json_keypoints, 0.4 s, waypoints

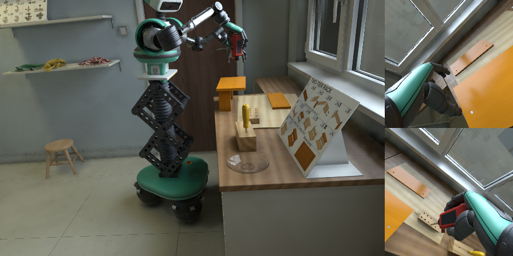R 476 -197 1127, 0 1 -100, 100 8 0, 32, tips -3 21 122, 23 64 124, 6 72 125, -12 78 122, -27 68 109. L 463 169 1004, 5 0 -100, -100 8 -5, 88, tips 15 5 124, 24 -98 125, 6 -98 125, -10 -40 66, -21 -39 60. Base. Camera 503 -1766 1291, -18 92 -36, 98 16 -9
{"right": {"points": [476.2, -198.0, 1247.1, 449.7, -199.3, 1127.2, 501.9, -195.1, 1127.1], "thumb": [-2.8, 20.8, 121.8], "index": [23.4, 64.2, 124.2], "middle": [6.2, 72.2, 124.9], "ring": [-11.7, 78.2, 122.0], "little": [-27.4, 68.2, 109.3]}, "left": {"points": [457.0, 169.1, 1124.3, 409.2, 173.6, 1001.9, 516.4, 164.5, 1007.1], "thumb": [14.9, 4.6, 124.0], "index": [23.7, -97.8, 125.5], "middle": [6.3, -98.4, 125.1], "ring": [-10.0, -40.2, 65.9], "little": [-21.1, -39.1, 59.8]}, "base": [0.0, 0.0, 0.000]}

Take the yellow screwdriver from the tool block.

{"right": {"points": [475.9, -197.7, 1248.3, 456.8, -198.6, 1128.3, 494.3, -195.5, 1128.2], "thumb": [11.5, 70.0, 101.6], "index": [19.8, 42.8, 115.1], "middle": [5.7, 56.8, 119.9], "ring": [-11.2, 69.8, 120.8], "little": [-27.3, 68.6, 109.3]}, "left": {"points": [452.4, 168.0, 1122.0, 399.8, 173.1, 1001.5, 507.4, 164.6, 1002.5], "thumb": [14.7, 5.2, 124.7], "index": [23.2, -97.9, 125.5], "middle": [5.8, -98.6, 125.0], "ring": [-10.1, -40.4, 65.9], "little": [-20.7, -39.1, 59.8]}}
